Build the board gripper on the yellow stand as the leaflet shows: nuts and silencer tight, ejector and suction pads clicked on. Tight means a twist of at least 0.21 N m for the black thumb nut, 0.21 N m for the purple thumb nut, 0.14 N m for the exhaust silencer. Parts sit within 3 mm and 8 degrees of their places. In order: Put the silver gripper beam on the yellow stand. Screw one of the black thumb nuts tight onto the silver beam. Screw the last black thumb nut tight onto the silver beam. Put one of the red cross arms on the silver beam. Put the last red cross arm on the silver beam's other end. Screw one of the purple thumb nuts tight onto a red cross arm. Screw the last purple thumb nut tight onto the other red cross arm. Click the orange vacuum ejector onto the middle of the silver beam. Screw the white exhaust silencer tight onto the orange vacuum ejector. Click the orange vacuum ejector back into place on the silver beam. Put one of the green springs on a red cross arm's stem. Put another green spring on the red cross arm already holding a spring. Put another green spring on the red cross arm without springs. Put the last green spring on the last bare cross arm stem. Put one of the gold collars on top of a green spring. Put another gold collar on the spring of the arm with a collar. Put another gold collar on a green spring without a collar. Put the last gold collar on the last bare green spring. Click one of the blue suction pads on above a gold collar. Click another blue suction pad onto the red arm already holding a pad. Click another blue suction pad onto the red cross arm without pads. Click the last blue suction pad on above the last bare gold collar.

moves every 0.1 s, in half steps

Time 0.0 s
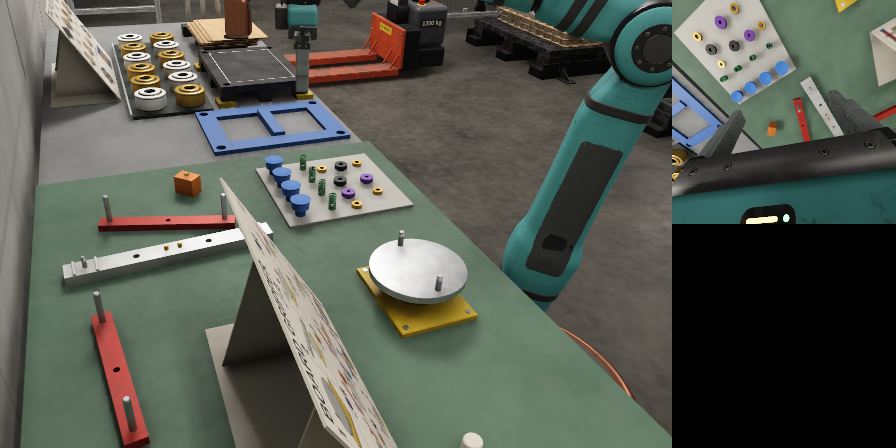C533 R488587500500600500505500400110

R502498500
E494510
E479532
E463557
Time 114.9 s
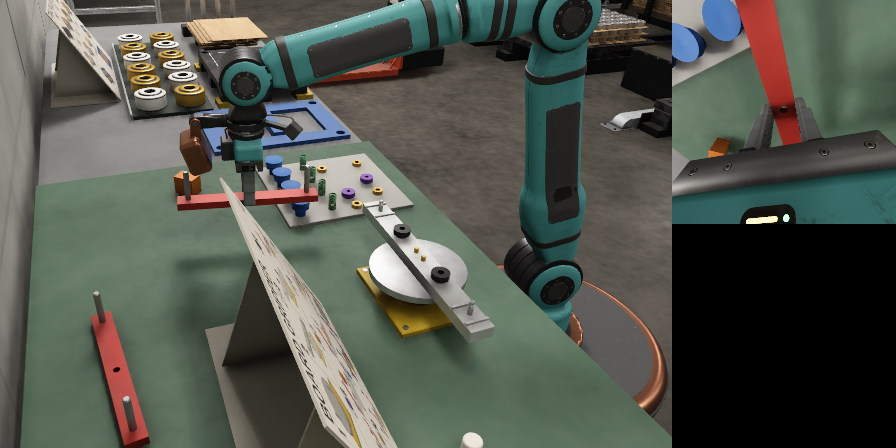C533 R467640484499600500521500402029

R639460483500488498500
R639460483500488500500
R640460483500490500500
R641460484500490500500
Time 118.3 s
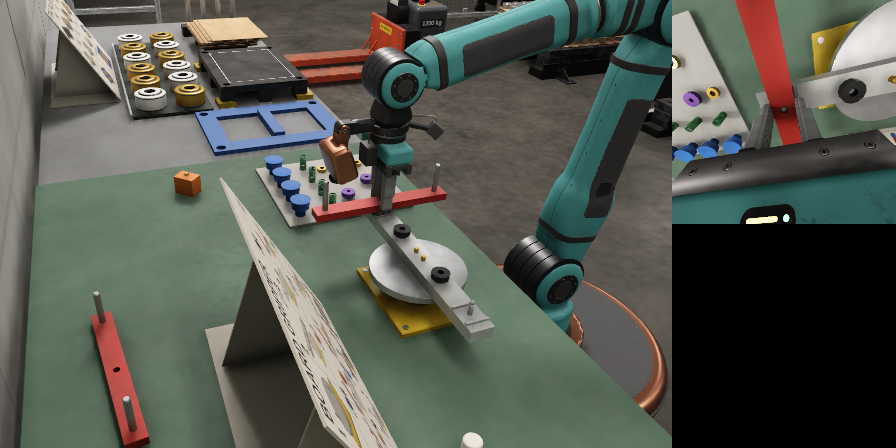C533 R526637477500600500536500407029

R502506501
R502510501
R502512501
hold
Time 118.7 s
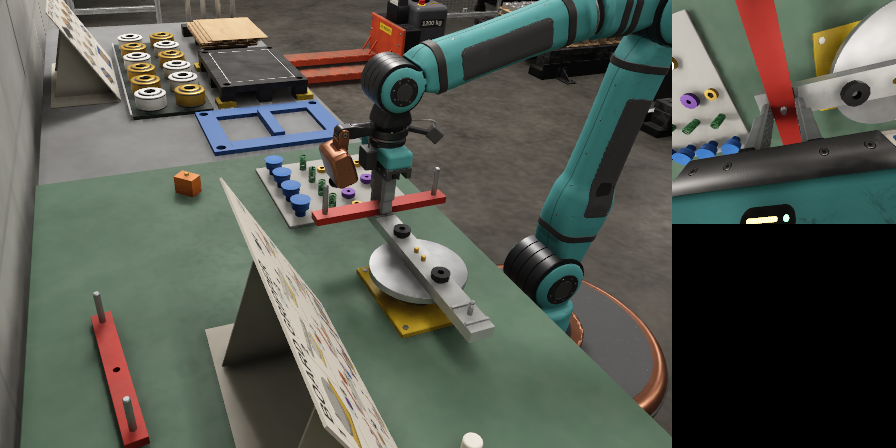C533 R526638477500600500536500407029

R502502501
hold
hold
R502502501500500500514
hold
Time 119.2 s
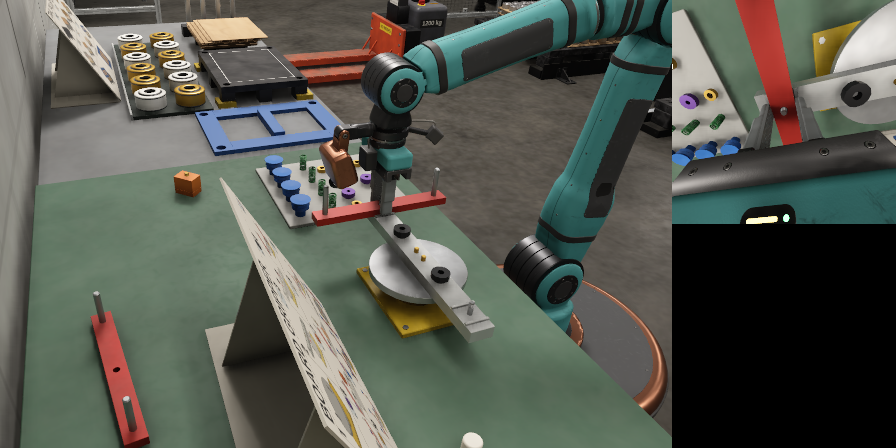C533 R526639477500600500536500407042

hold
hold
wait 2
R502484501
R498470499
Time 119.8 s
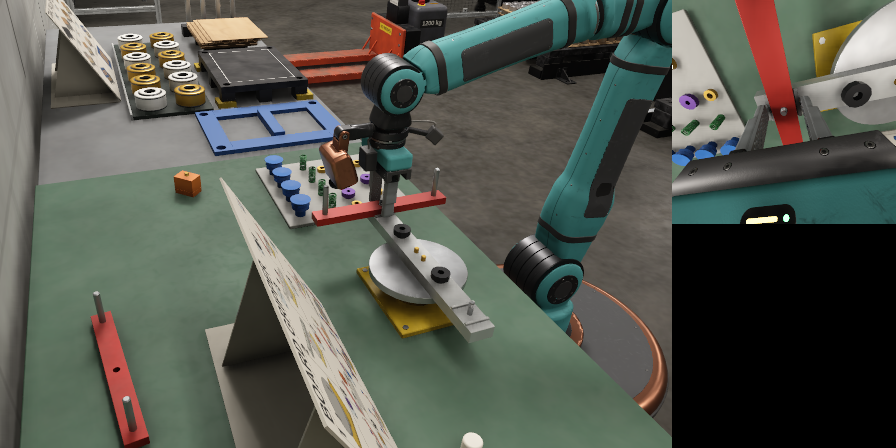C533 R526638477500600500536500407043

R482448485
R463432468
R441424447
R425422434
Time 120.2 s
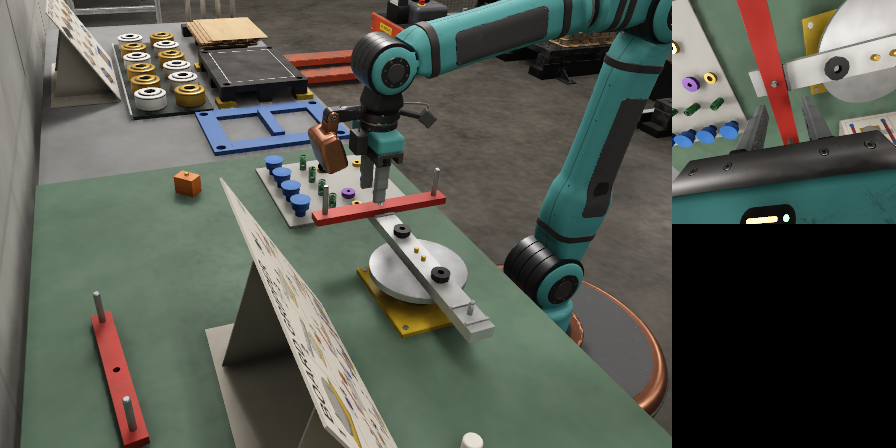C533 R520628472500600500536500407043

R416422424
R410422422
R410422422
R411422420
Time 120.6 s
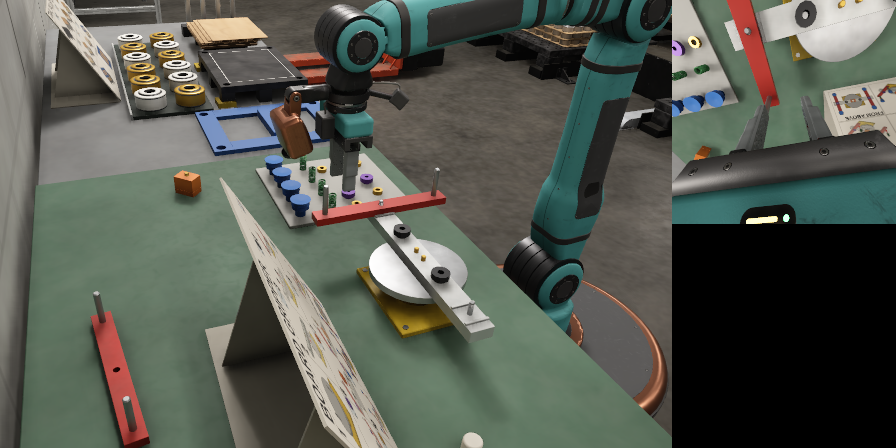C533 R505616459500600500536500407043

R414426424
R422438431
R443466448
R465494469
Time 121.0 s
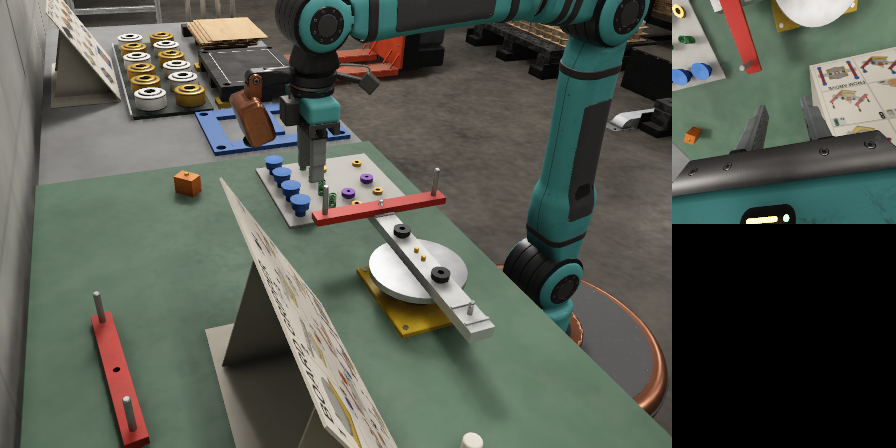C533 R493607449501600500536500407043

R484506485
hold
hold
R500500500
hold
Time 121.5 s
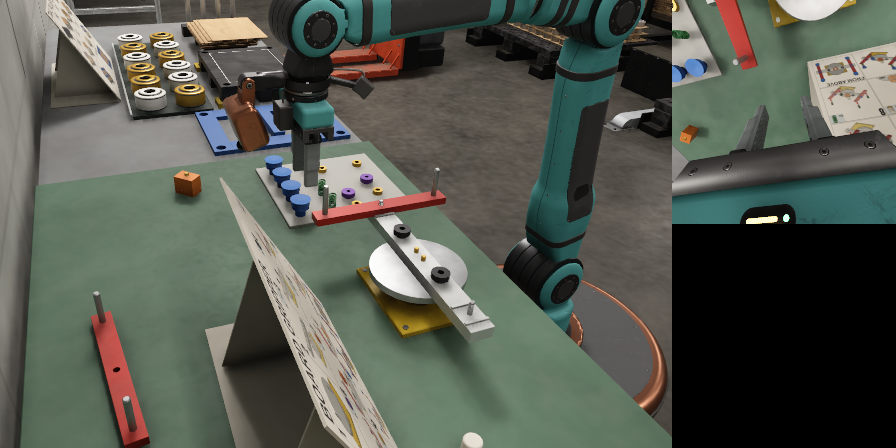C533 R492608448500600500536500407043

hold
hold
B499502500
hold
hold
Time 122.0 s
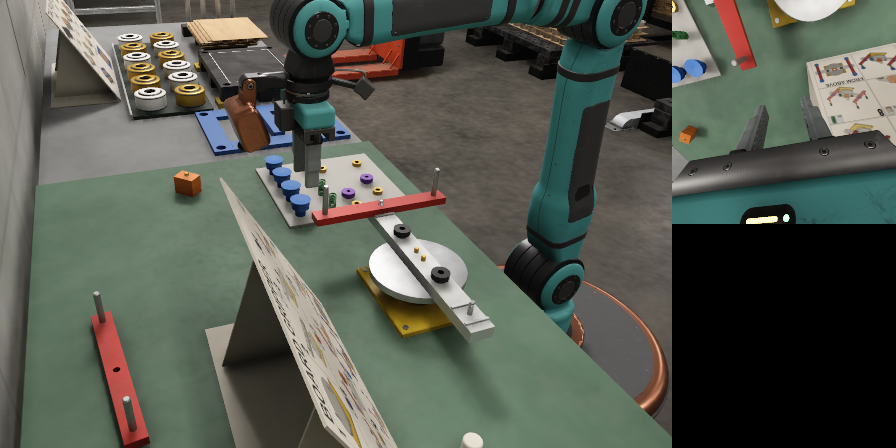C533 R492608447500600500536500407043

hold
B500501500
B500509500
B500523500
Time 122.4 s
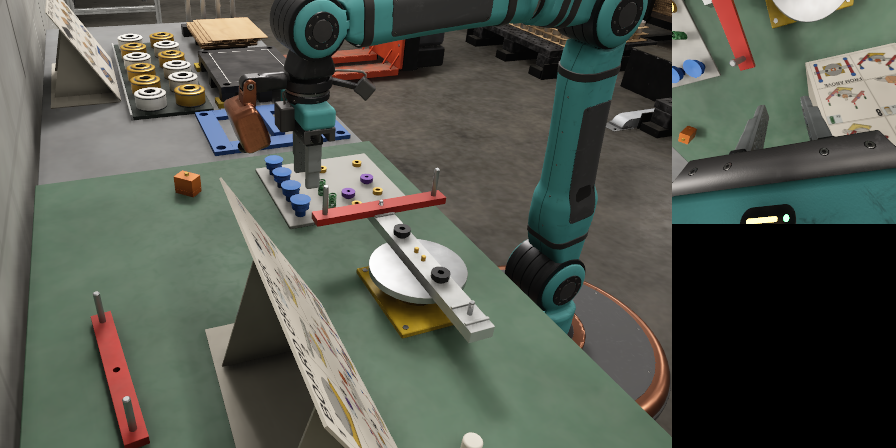C533 R493608446500600500536500407043

B500537500
B500543500
B500538500
B500524500
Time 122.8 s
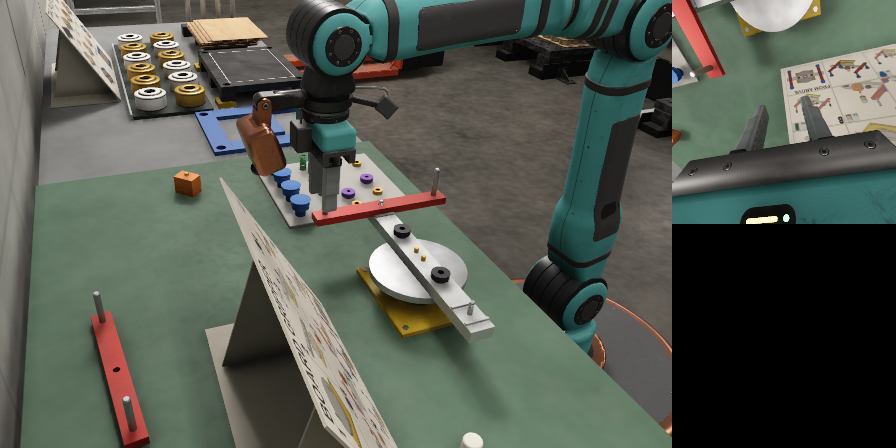C533 R499609431500600500536500407043

hold
hold
hold
hold
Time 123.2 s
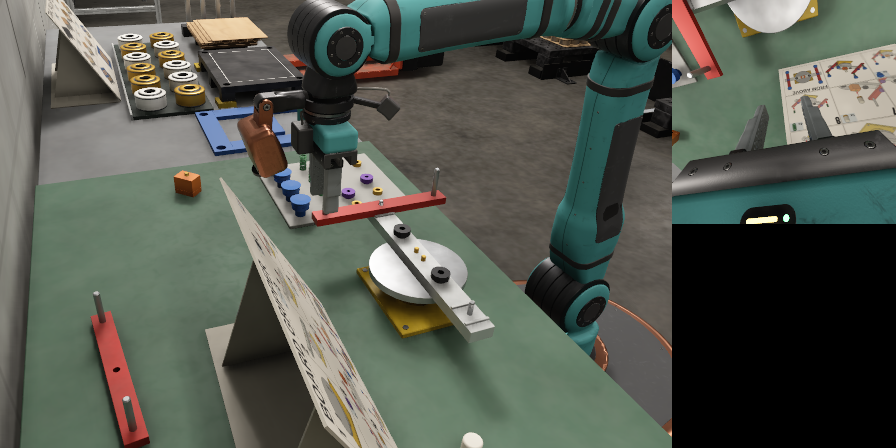C533 R499608429500600500536500407043

hold
hold
hold
R490496503500494500500
R474494505499486502500
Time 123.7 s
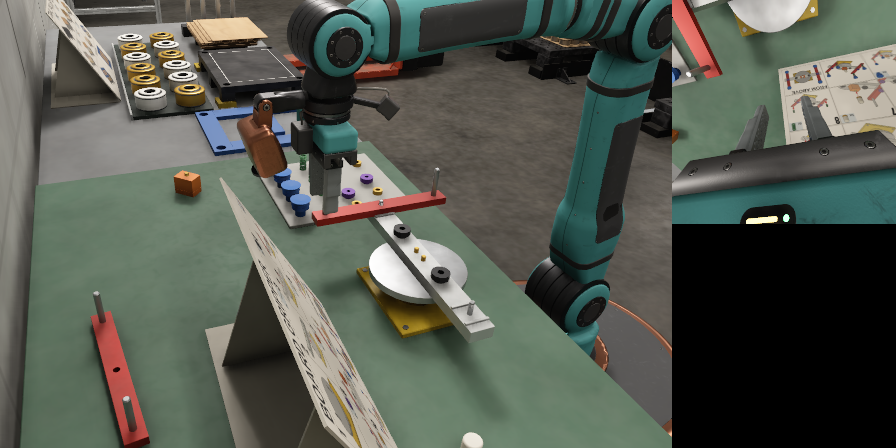C533 R499608429500600500537500407043

R444492510499472504500
R418488515498458506500
R392484518497446507500
R379484518496440507500
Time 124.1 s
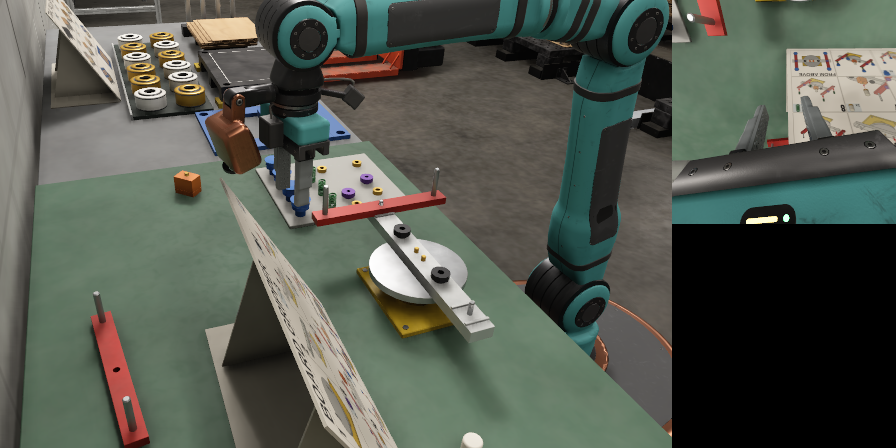C533 R485607431498600499558500418043

R373482520494436506500
R371484519494434505500
R370490516495432506500
R372500507493432507500
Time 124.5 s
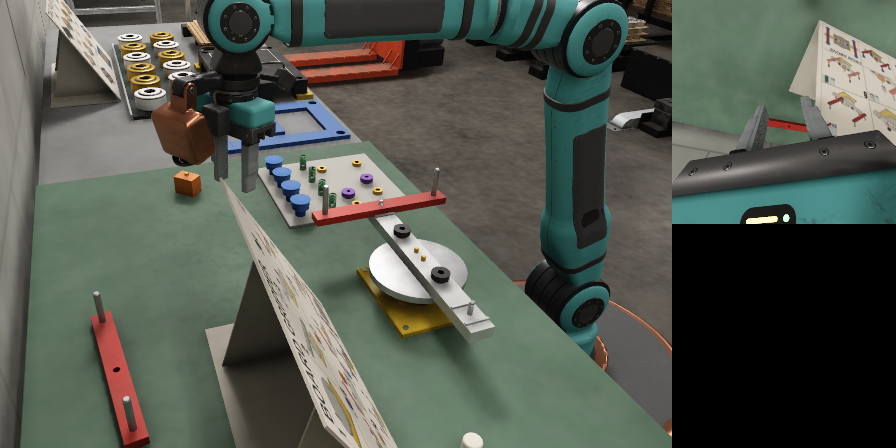C533 R464605434497600494583500445043

R375514495492432506500
R377526484491434505500
R382544469493434503500
R389558457492436503500
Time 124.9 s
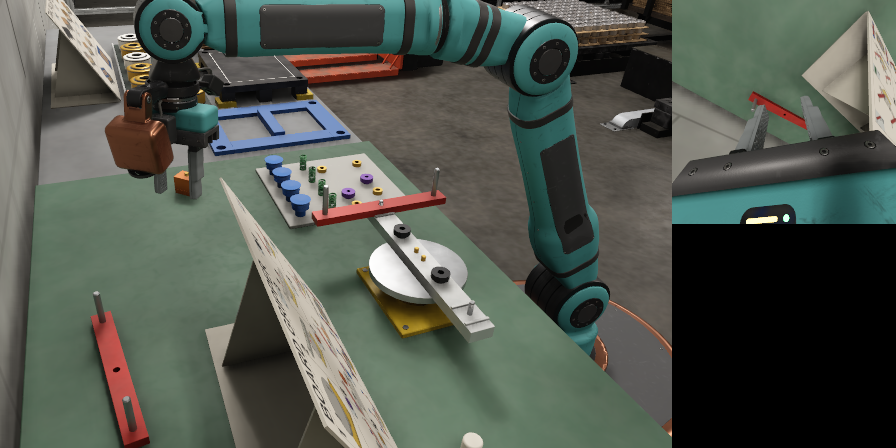C533 R447608432497599489597500475043

R397572446492438502500
R405580441492440501500
R411586435492442501500
R415590435492444500500
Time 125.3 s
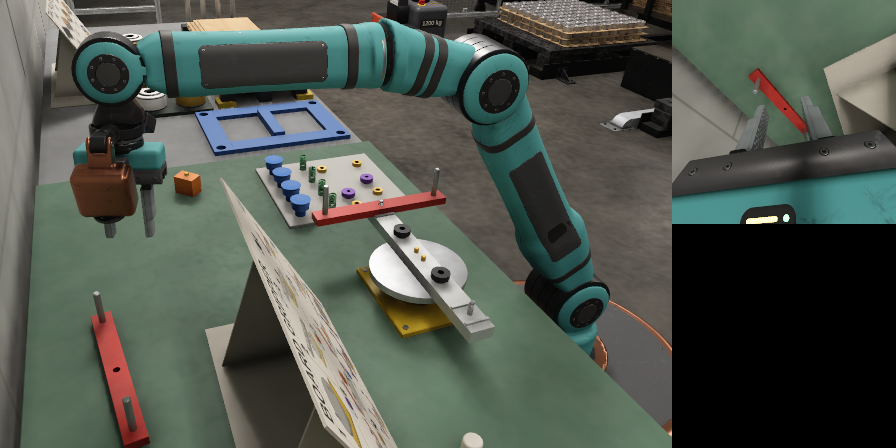C533 R429623421502599484599500513043

R425600441492448499500
R439610453492450499500
R459616467494456499500
R475614479496464499500
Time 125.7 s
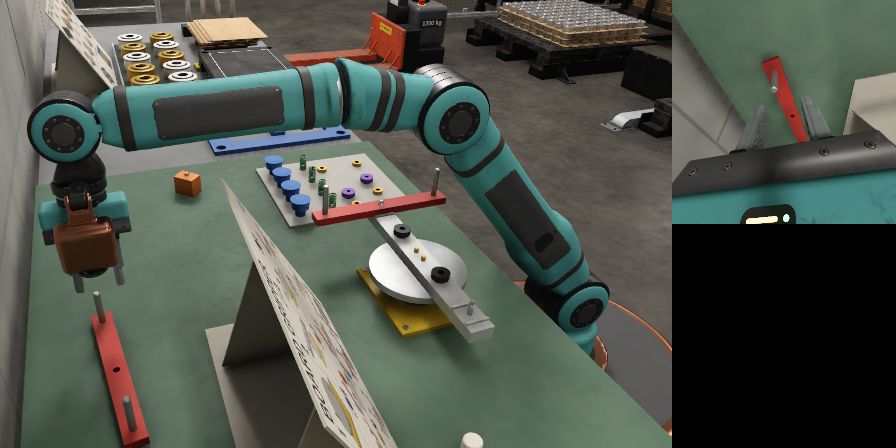C533 R419638415507598482593500537043

R487592489498476499500
R497566492
R502534496
R504514497
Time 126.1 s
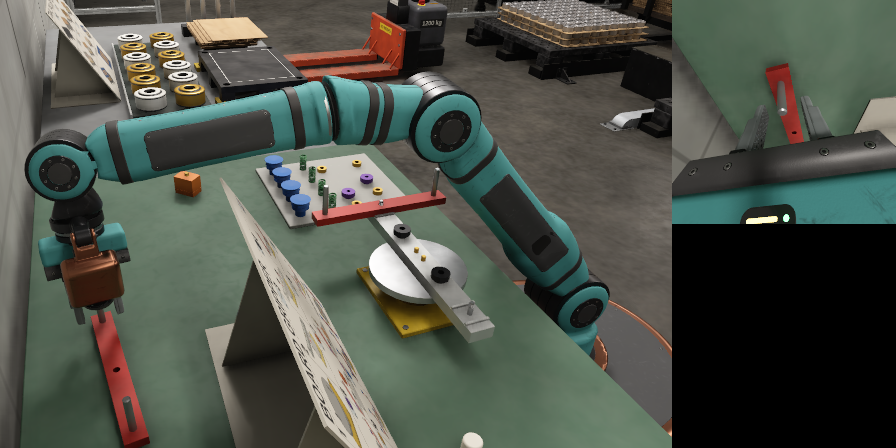C533 R418651413510598482589500546043

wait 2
R502498501
hold
R502500501
R503506499
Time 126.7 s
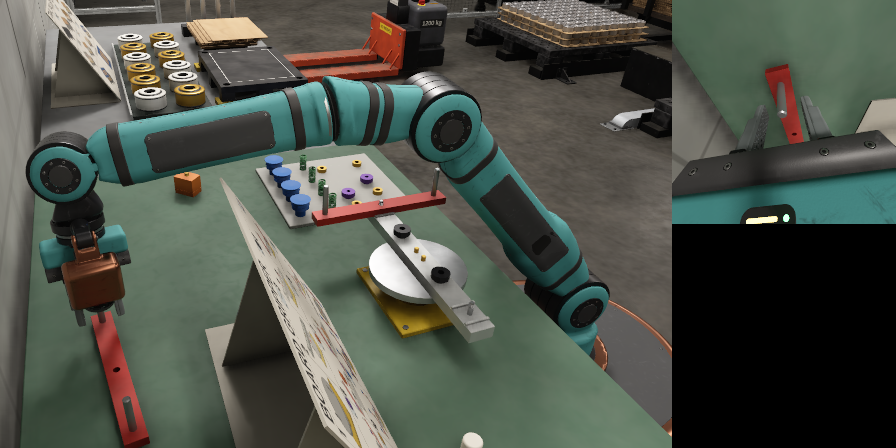C533 R418652413510598482589500546043

R505518496
R505532494
R508536493
R507532495
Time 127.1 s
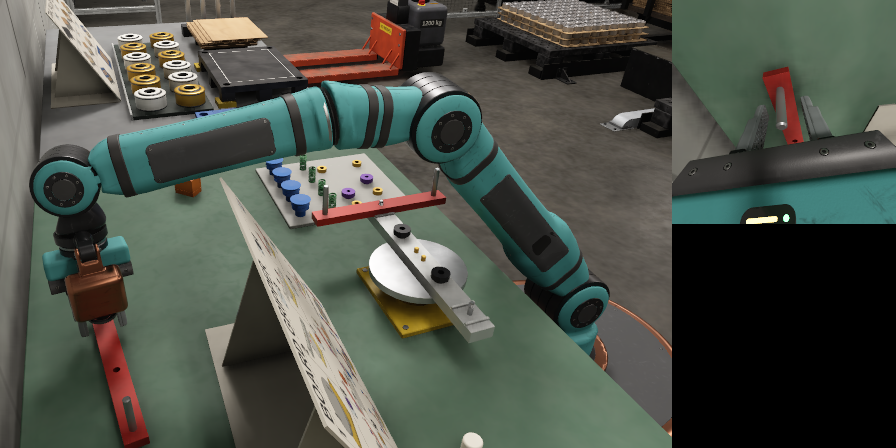C533 R418656412510598482589500546043

R505520496
R503510499
hold
hold
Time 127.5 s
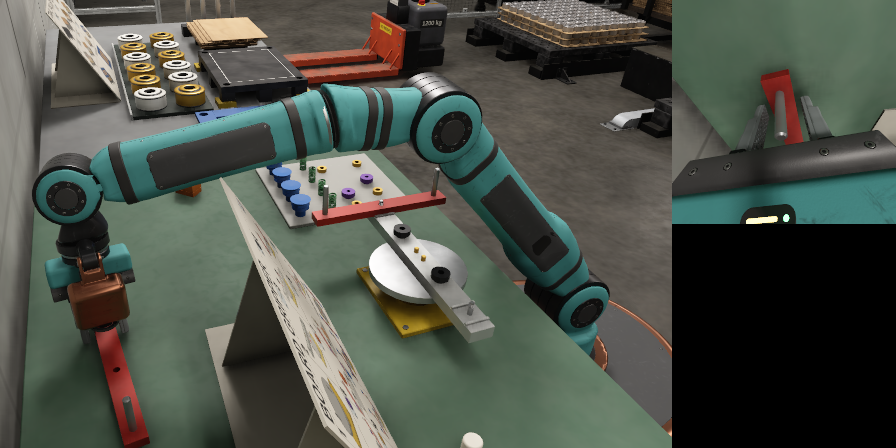C533 R418659411510598482589500546043

R502498501498500499460
R502496501498500499460
R502496501500500500460
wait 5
R503494499
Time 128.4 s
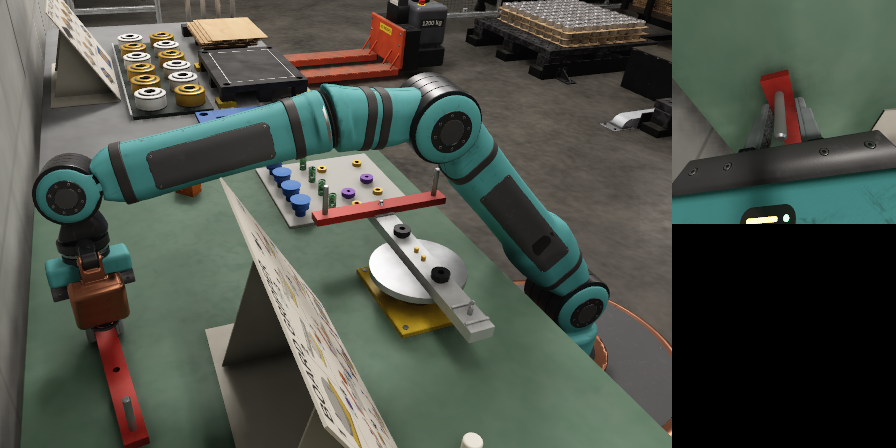C533 R418659412510598482589500546029

hold
hold
R503496508
R501496519
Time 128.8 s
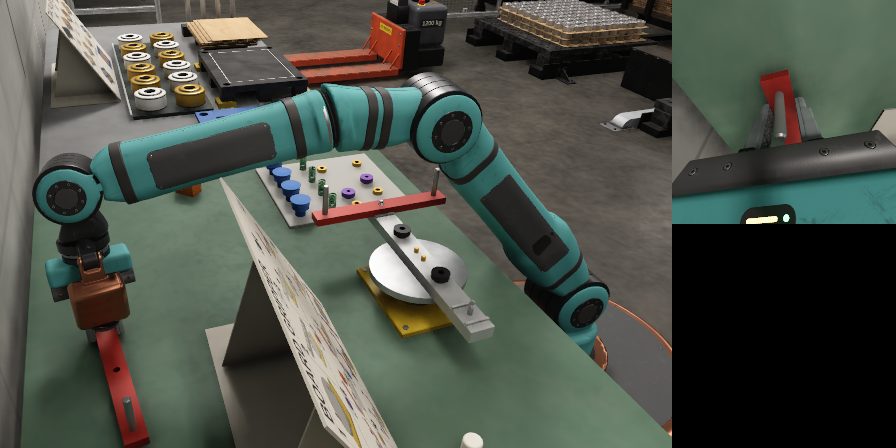C533 R419659412510598482589500546029

R502496530
R501494537
R502494539
R502496539
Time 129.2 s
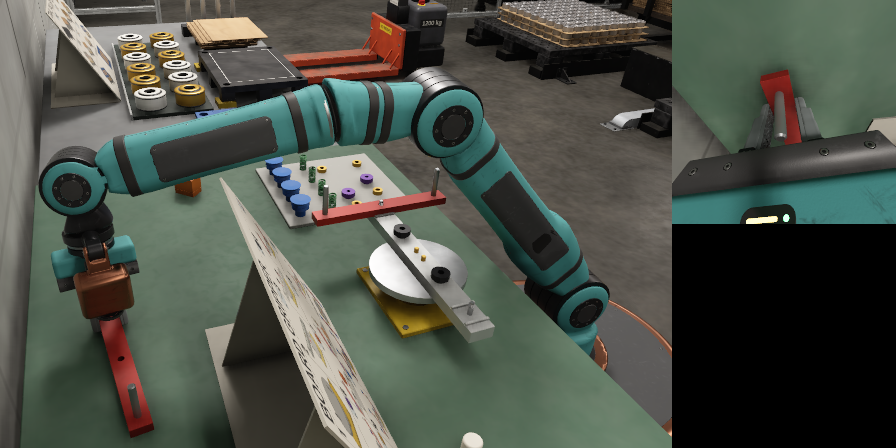C533 R419659417510598482589500546029

R503496542
R503496542
R501496541
R502496539
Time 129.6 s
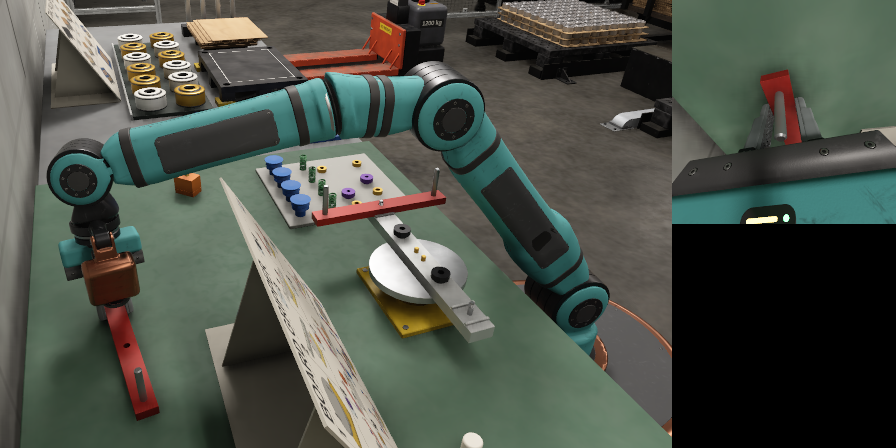C533 R419659424510598482589500546029

R502496539
R503496542
R503494542
R501496541
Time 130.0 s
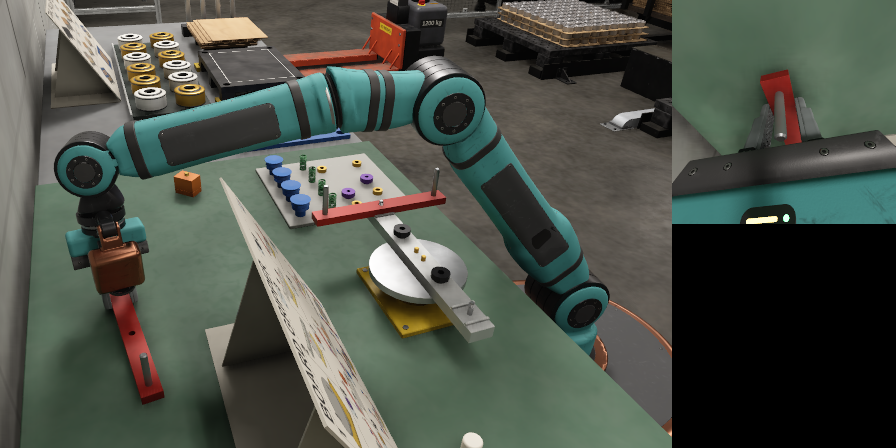C533 R419659431510598482589500546029

R502494539
R502496539
R503496542
R504496540
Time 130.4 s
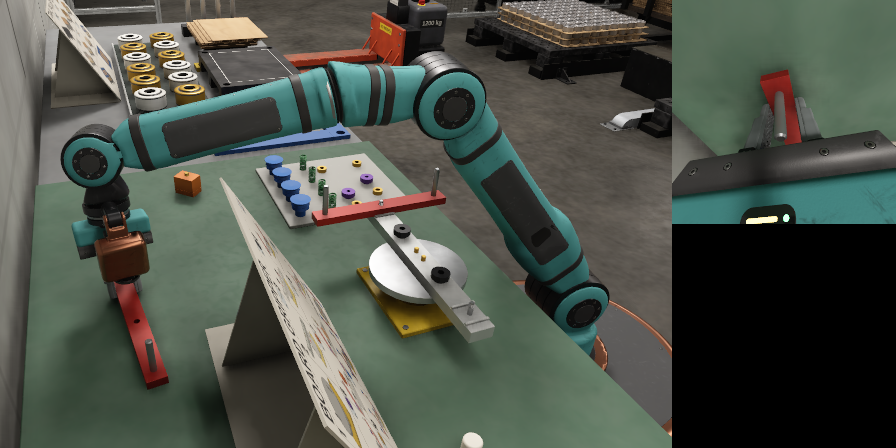C533 R419659437510598482589500546029

R502496539
R502496539
R501496541
R501494541
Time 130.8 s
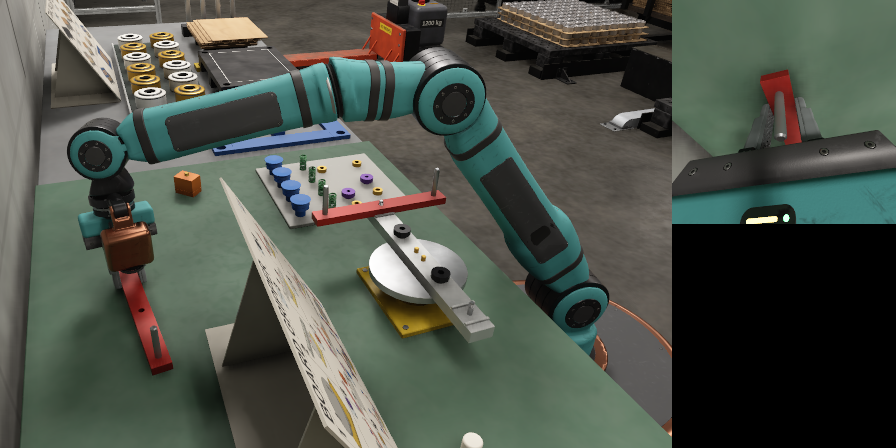C533 R419659444510598482589500546029

R502494539
R503494538
R504496536
R503496533
